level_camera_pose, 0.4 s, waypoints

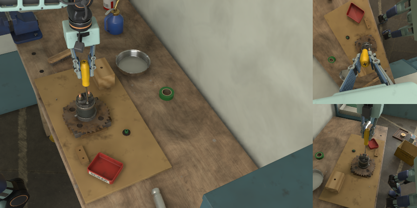R -159 835 841, 0 100 0, -94 0 -33, 26. Camera 1125, 6 76 65, 100 -8 0
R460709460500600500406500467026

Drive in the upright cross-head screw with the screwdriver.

R460709461499600500467499405000
